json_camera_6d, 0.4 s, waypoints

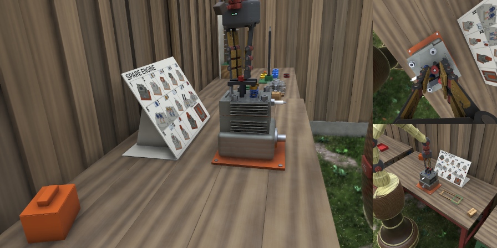R 154 -149 786, 7 94 32, -69 -19 70, 25. Base. Camera 381, -7 -94 -33
{"arm": {"position": [0.154, -0.149, 0.786], "rotation": [-0.721, 0.276, -0.636, -0.689, -0.186, 0.700], "gripper": 0.025}, "base": [0.000, 0.000, 0.000]}

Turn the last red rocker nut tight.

{"arm": {"position": [0.154, -0.154, 0.785], "rotation": [-0.084, 0.335, -0.938, -0.994, 0.044, 0.105], "gripper": 0.025}, "base": [0.000, 0.000, 0.000]}
